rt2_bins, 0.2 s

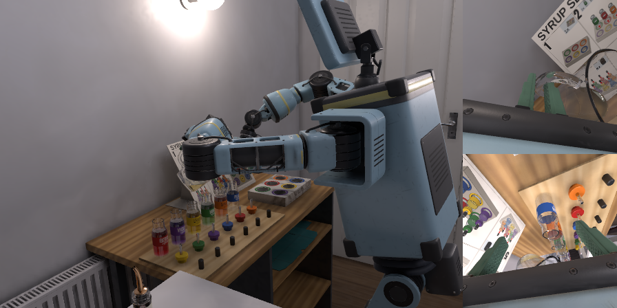R 564 -34 1021, 4 50 -87, -100 9 0, 110. L 653 163 1135, 90 -13 -42, -42 -54 -73, 15. Base. Camera -330 1117 1470, 61 -75 -26, -79 -61 -5

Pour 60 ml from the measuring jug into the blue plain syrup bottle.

0 128 128 128 128 128 128 0 118 115 125 143 118 128 255 128 128 128
